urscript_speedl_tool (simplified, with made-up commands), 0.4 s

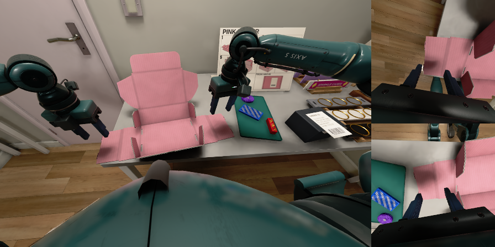R 129 310 336, -5 100 -1, -95 -5 -31, 55. L -297 332 238, 5 100 -1, 99 -5 10, 55. Base. Head -10 49. Camera 418, 0 76 65, 100 0 0

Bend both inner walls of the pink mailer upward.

right: speedl(in_tool([0.008, -0.086, 0.153, 0.00, 0.02, -0.03]), a=5)
right: rq_move(128)
left: speedl(in_tool([0.003, -0.017, 0.131, 0.01, 0.00, 0.00]), a=5)
left: rq_move(128)
set_base([0.000, 0.000, 0.000])
set_head([0.00, 0.00])
